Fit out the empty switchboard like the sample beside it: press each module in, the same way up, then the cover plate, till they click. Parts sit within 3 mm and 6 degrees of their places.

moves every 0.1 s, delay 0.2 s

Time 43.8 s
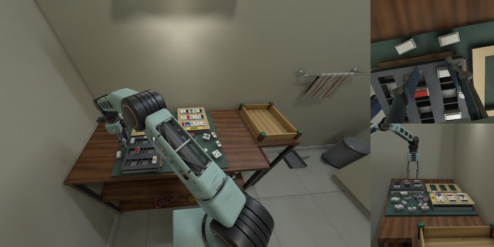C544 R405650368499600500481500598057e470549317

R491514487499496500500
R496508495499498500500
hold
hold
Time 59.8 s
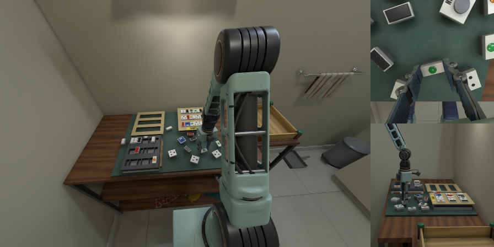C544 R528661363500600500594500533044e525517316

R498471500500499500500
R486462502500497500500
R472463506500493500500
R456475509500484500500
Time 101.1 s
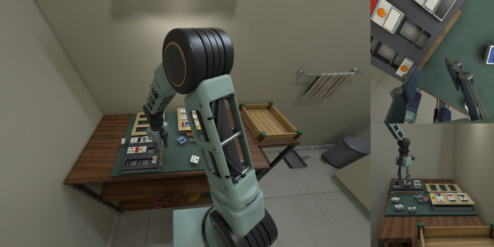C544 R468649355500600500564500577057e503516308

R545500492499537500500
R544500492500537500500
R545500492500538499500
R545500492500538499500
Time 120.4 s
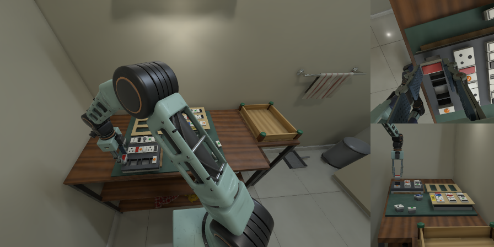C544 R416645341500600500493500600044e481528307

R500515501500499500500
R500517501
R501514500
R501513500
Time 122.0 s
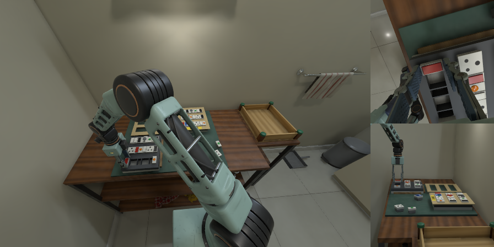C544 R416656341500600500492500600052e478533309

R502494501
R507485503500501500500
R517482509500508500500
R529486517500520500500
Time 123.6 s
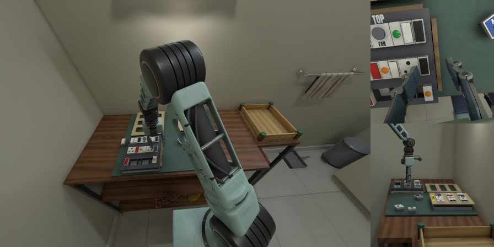C544 R460649365500600500599500516057e493521309

R535500519500537500500
R535500519500537500500
R536501519500537499500
R537503520500537499500
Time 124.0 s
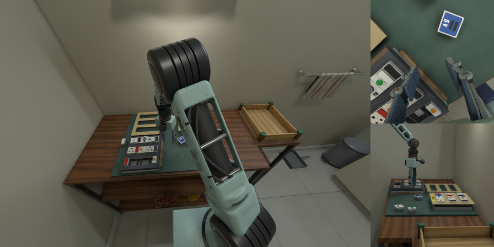C544 R475649373500600500591500459057e495521310

R534508519500530500500
R525516514500516500500
R515515508501506499500
R506508503
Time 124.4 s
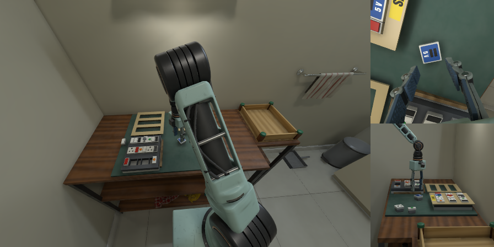C544 R490652381500600499562500421057e497524315

hold
hold
hold
R500505501500500500500
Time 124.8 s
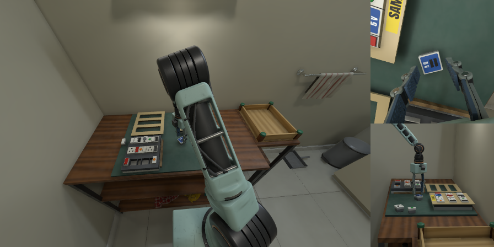C544 R493655383500600500560500420057e497526318

R500511503
R500514502
R500512501
R500508500
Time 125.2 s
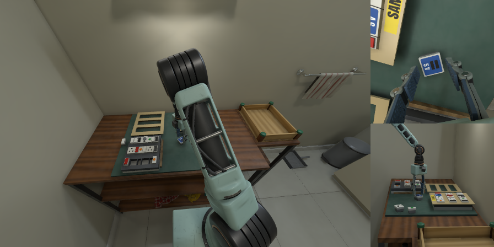C544 R493658383501600500560500420057e497528319

R500504500500500501476
hold
R500500500500500500500
hold
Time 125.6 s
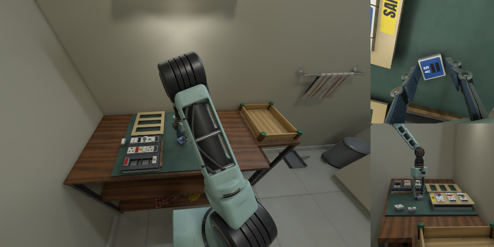C544 R493661383500600500560500420053e497529321

hold
hold
R500498500
R500484500
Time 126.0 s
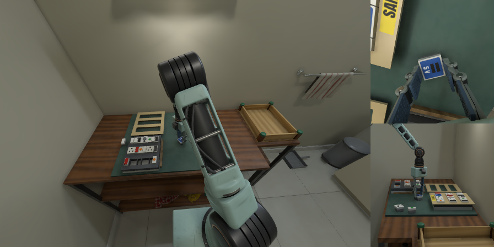C544 R493661383500600500560500420044e497529321

R498469499500499500500
R488462492500492500500
R476463485500484500500
R469477481500474499500e496487479
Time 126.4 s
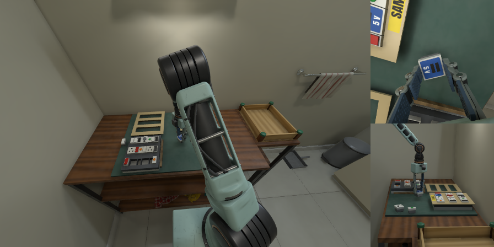C544 R492652383500600500561500421044e498526318

R468491481499465499500e495493486
R467499481499461500500
R468499481499462501500
R468500480500462501500
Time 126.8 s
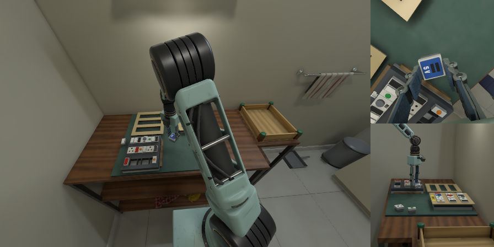C544 R479643375501600500589500454044e497519309

R468500480500462500500
R468500480499462500500
R467500480499462500500
R468500480500462501500
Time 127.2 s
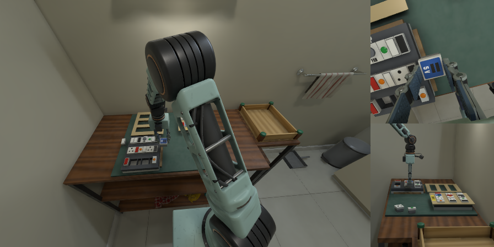C544 R465643366500600500599500511044e496518306

R467500480500461501500
R468499480500461501500
R468500481499462500500
R468500481500462500500
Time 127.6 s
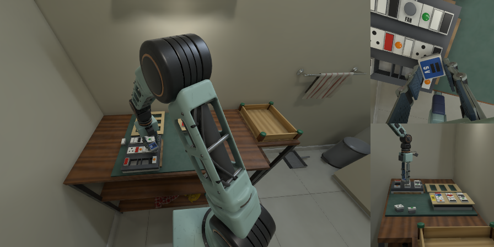C544 R451643358500600500577500564044e494518305

R468501480500462500500
R467500479500462501500
R467501480500464501500
R470503482500473501500
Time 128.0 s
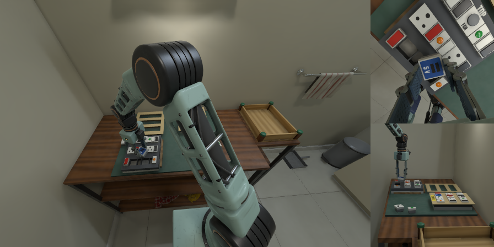C544 R437643349500600500529500596044e491520306

R474505484500484500500
R484504490500493500500
hold
hold
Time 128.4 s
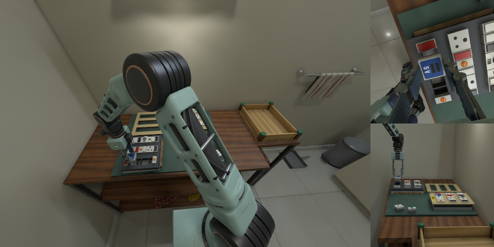C544 R424645342500600500494500600044e487524306

hold
R501508500499499502500
R502515500499499503500
R502517501
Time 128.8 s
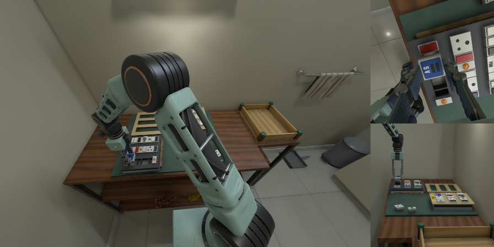C544 R424645341499600500493500600044e486524306

R500514500500500501500
R500513500
R500514500
R500518500
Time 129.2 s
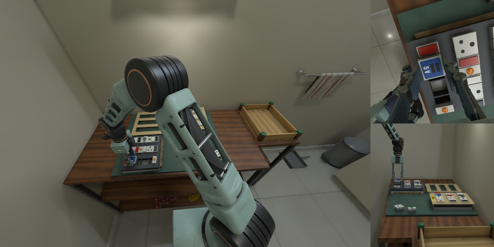C544 R425652342497600499492500600044e485526309

R500518500
R501509500
R501502500
R501500500
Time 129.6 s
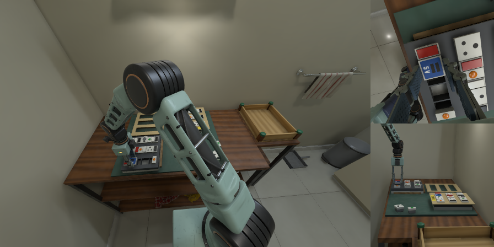C544 R424656342497600500492500600044e483529311

hold
hold
R501500500500500501513
hold
hold
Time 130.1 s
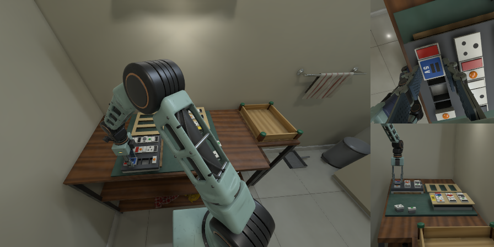C544 R424656342497600500492500600044e484528310

hold
hold
hold
R502495500
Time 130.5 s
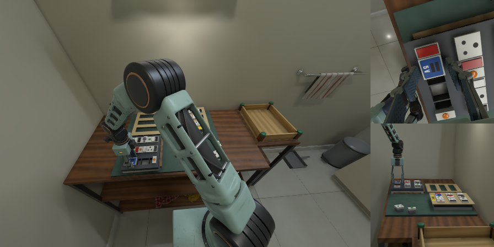C544 R425656342496600500492500600057e484528310

R507486502
R519482505
R536486510499499499500
R550492514499498499500e527483499
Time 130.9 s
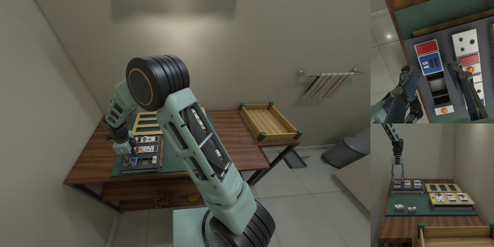C544 R427652342496600500493500600057e486526309

R555497515500497500500
R556499515500497499500
R558500516500497499500
R557500516500496499500
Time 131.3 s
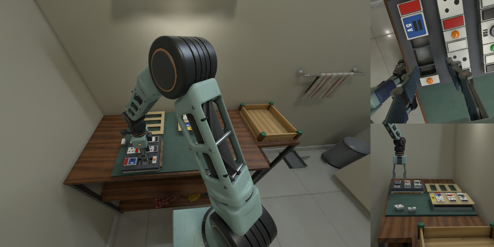C544 R448649348496600500489500599057e497519309

R558500515500496499500
R556500515500497499500
R557500515500497499500
R556500515500497499500
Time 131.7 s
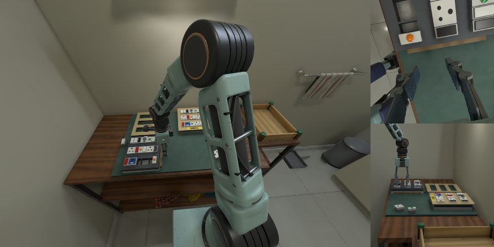C544 R474649354497600500484500599057e511515309

R557500516500497498500
R557500516500497498500
R557500515500497499500
R557500515500497499500
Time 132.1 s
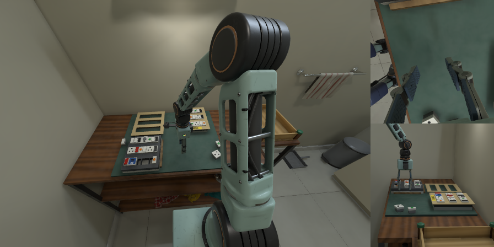C544 R498649361498600499479500598057e523513310

R557500515501497499500
R557500515501496499500
R557500515500496499500
R556501516500497499500
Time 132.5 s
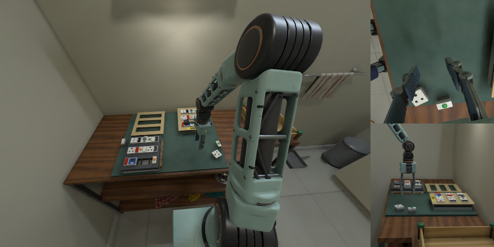C544 R523649367499600500475500597057e534513311

R557503516500498499500
R548508512
R532515508501499499500e512511510
R516515505e504509509
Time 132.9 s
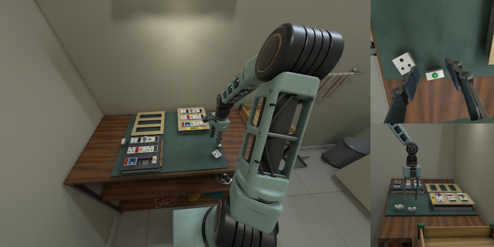C544 R548650374499600499470500596057e546516313

hold
R501501500
hold
hold
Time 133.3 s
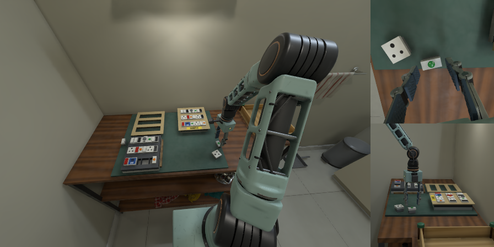C544 R554654375500600500470500595057e550520317

R501505500500502500500
R502510499500503500500
R502513499
R501513499
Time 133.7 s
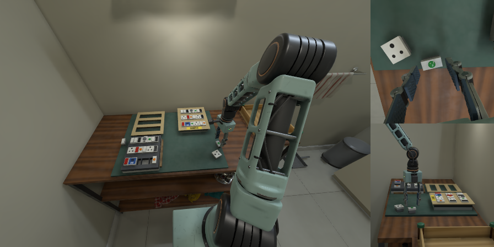C544 R555656375500600500471500596057e550520317

R500509500
R500505501500500500476
hold
hold
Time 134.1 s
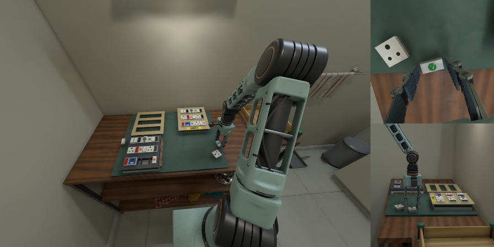C544 R555660375500600500472500596057e551523320

hold
hold
hold
R499497500
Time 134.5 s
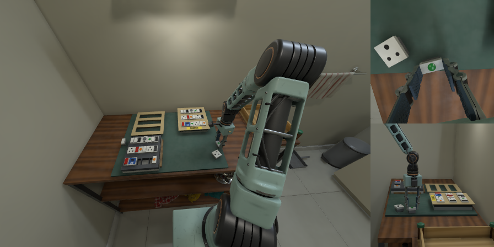C544 R555661375500600500472500596044e551523320

R499483500
R497468499
R483462495500501500500
R466464490
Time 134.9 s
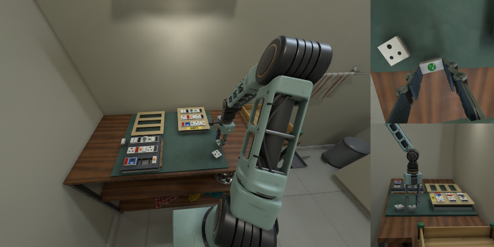C544 R555656375500600500472500596044e550521318

R451478487499502500500
R443491484499503500500
R439499484500503500500
R439500484500503501500
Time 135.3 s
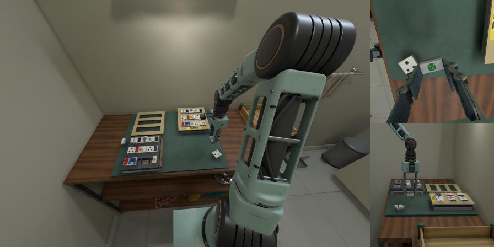C544 R538643371500600500475500597044e543513309

R439500483499503501500
R440500483500503501500
R439500483500503501500
R439500483500503500500
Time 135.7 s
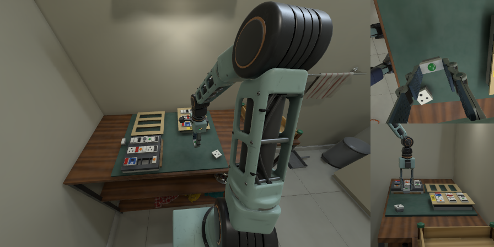C544 R512643363500600500479500598044e531510306

R439500484499504500500
R439500484500504501500
R440500483500503501500
R441501483500503501500
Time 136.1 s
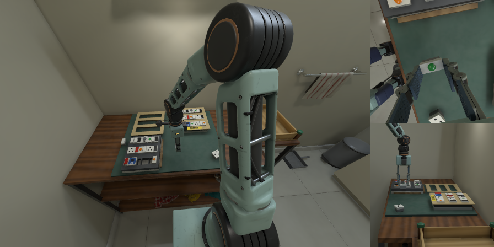C544 R485643356501600500485500599044e520511305

R439501483500503501500
R440500483500503501500
R440500483500503501500
R442501484500503501500
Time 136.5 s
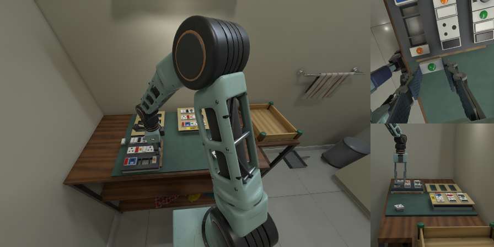C544 R459643349500600500489500599044e508514306

R452504487500502500500
R466506490
R482504495
hold
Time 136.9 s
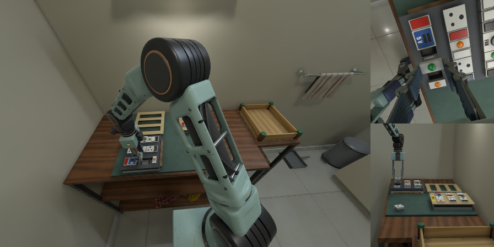C544 R436644343501600500493500600044e495519307

hold
hold
R500508500
R501516500
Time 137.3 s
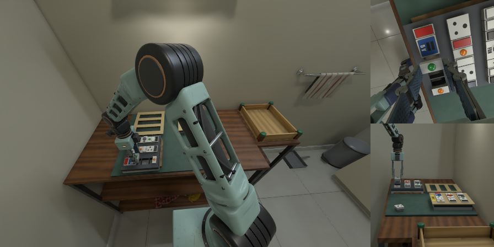C544 R433645342500600500493500600044e492521307

R501517500
R500514500
R500513499
R500514500
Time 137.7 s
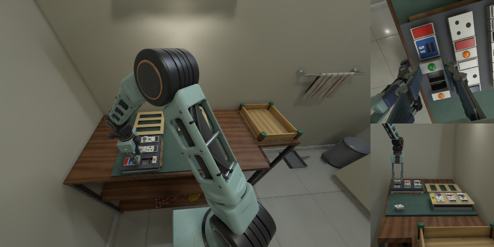C544 R433651342500600500493500600044e490523309

R500519500
R500521500
R500510500
R500502500
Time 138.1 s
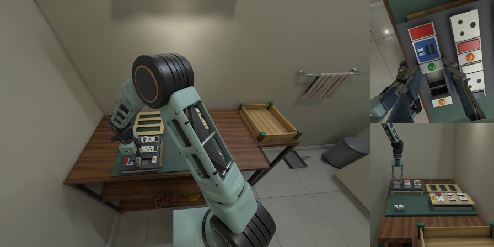C544 R433656343500600500493500600044e488526311

R500500499
hold
hold
R500500500500500500513
hold
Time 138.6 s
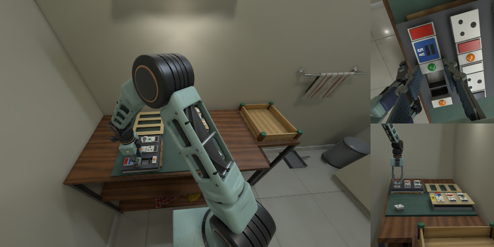C544 R433656342500600500493500600044e488526311

hold
hold
R499495502
R496486504
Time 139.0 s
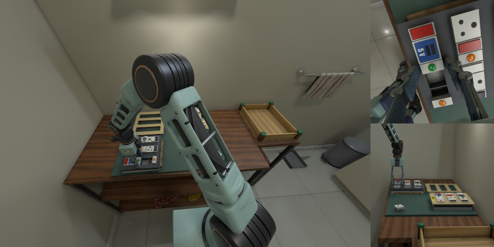C544 R433656342500600500493500600057e488526311

R487483513500500501500
R475486525499499503500
R466493535499497504500
R463498539499497505500
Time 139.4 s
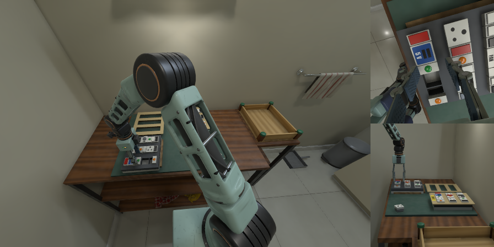C544 R429650346499600500492500600057e489525311

R461500540500497505500
R460501541500497506500
R459502540500496506500
R461503541500497506500
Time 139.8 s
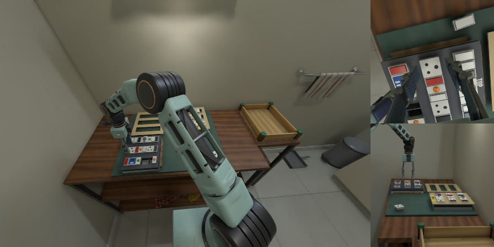C544 R413649363492600499487501599057e484537320

R467506534500498505500
R477513524
R487513513501499502500
R494507505
